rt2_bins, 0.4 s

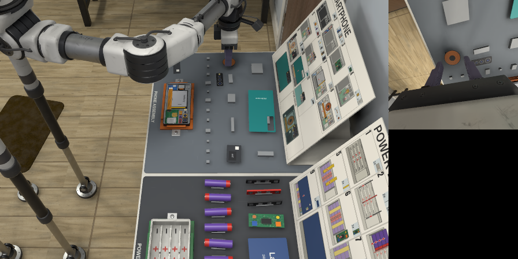R 779 162 35, -1 0 -100, -2 -100 0, 51. Base. Camera 705 -830 936, -3 61 -79, 100 0 -4

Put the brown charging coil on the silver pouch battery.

0 130 129 124 128 128 128 138 128 128 128
